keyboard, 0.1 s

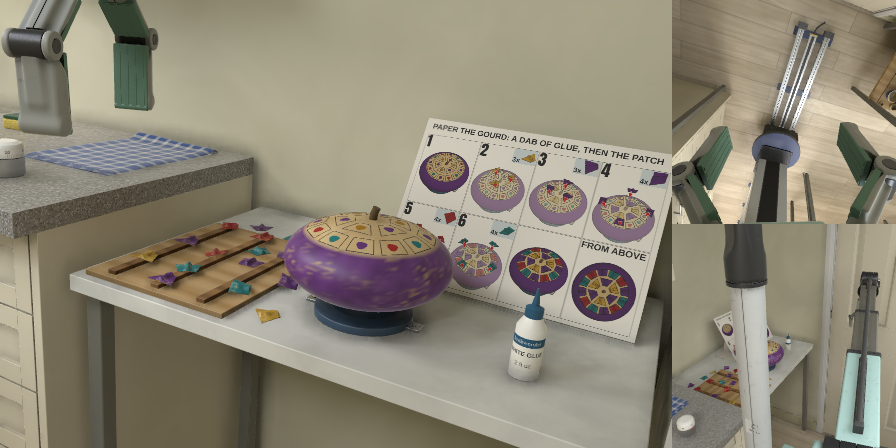R -144 70 410, 2 100 2, -15 2 -99, 96. Base. Camera 1215, 2 29 96, 100 -8 0

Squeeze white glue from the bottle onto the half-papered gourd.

> a10 w15 q8
